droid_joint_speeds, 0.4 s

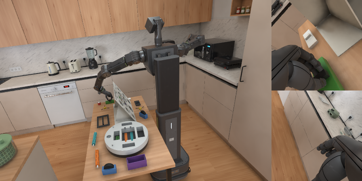R joints 119 73 -123 64 127 -62 -49, 537 -524 1225, 0 0 -100, 86 51 0, 81, tips 13 -10 103, 18 89 104, 3 90 105, -11 90 102, -24 88 86. L joints 50 64 -101 48 149 -67 -138, 355 492 879, 0 0 -100, 5 100 1, 10, tips 13 -28 104, 20 -50 105, 6 -50 105, -8 -34 55, -18 -33 49. Torso joints 904. Base. Camera -1247 525 1661, 89 -19 -41, -26 -96 -11

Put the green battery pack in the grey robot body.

[0.00, 0.00, 0.00, 0.00, 0.00, 0.00, 0.00, 0.00, 0.000, 0.000, 0.000, 0.000, 0.000, 0.000, 0.000, 0.000, 0.000, 0.000, 0.000, 0.000, 0.000, 0.000, 0.000, 0.23, 0.25, 0.01, 0.45, -0.18, 0.09, 0.36, 1.00, 0.000, -0.004, -0.002, -0.001, 0.003, -0.001, 0.000, 0.000, 0.000, 0.000, 0.000, -0.006, 0.001, 0.000, -0.005, 0.000, 0.000, 0.000, 0.000]
